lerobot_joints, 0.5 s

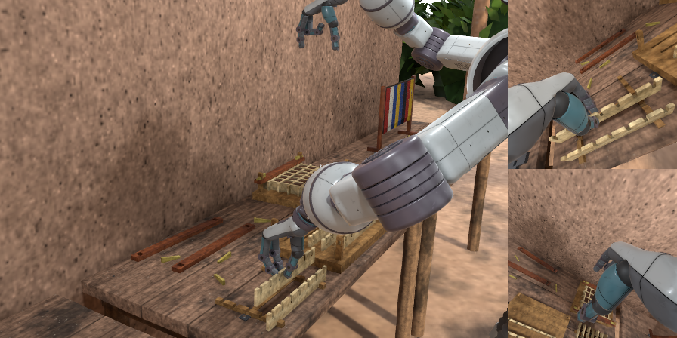R joints 100 37 -53 108 62 -107 56, 683 -120 620, 0 0 -100, 100 0 0, 67, tips 22 -4 153, 22 112 154, 8 55 93. L joints 49 78 -71 125 22 -51 72, 508 356 93, 0 0 -100, -100 -2 0, 4, tips 22 -44 153, 30 -68 154, 6 -68 154. Torso joints 540. Base. Camera -139 1441 754, 54 -79 -30, -83 -56 0
{"right_j1.pos": 99.7, "right_j2.pos": 37.4, "right_j3.pos": -53.0, "right_j4.pos": 108.2, "right_j5.pos": 62.3, "right_j6.pos": -107.1, "right_j7.pos": 56.2, "right_grip.pos": 56, "right_thumb_x.pos": 21.7, "right_thumb_y.pos": -4.0, "right_thumb_z.pos": 153.2, "right_index_x.pos": 21.6, "right_index_y.pos": 112.3, "right_index_z.pos": 154.3, "right_middle_x.pos": 8.4, "right_middle_y.pos": 54.6, "right_middle_z.pos": 93.0, "left_j1.pos": 49.1, "left_j2.pos": 77.7, "left_j3.pos": -71.4, "left_j4.pos": 125.4, "left_j5.pos": 22.4, "left_j6.pos": -51.4, "left_j7.pos": 72.2, "left_grip.pos": 3, "left_thumb_x.pos": 21.6, "left_thumb_y.pos": -44.0, "left_thumb_z.pos": 152.7, "left_index_x.pos": 29.8, "left_index_y.pos": -67.7, "left_index_z.pos": 154.4, "left_middle_x.pos": 5.8, "left_middle_y.pos": -68.3, "left_middle_z.pos": 154.0, "t1.pos": 540.5, "forward.pos": 0.0, "left.pos": 0.0, "turn_left.pos": 0.0}

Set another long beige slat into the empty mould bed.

{"right_j1.pos": 99.7, "right_j2.pos": 37.4, "right_j3.pos": -53.0, "right_j4.pos": 108.2, "right_j5.pos": 62.3, "right_j6.pos": -107.1, "right_j7.pos": 56.2, "right_grip.pos": 32, "right_thumb_x.pos": 21.7, "right_thumb_y.pos": 16.5, "right_thumb_z.pos": 153.2, "right_index_x.pos": 21.6, "right_index_y.pos": 91.5, "right_index_z.pos": 154.4, "right_middle_x.pos": 8.4, "right_middle_y.pos": 54.6, "right_middle_z.pos": 92.8, "left_j1.pos": 59.5, "left_j2.pos": 62.8, "left_j3.pos": -71.2, "left_j4.pos": 126.0, "left_j5.pos": 33.5, "left_j6.pos": -71.6, "left_j7.pos": 68.3, "left_grip.pos": 0, "left_thumb_x.pos": 22.4, "left_thumb_y.pos": -54.3, "left_thumb_z.pos": 149.5, "left_index_x.pos": 29.6, "left_index_y.pos": -61.7, "left_index_z.pos": 151.9, "left_middle_x.pos": 6.0, "left_middle_y.pos": -64.5, "left_middle_z.pos": 152.3, "t1.pos": 540.4, "forward.pos": 0.1, "left.pos": -0.1, "turn_left.pos": 0.0}
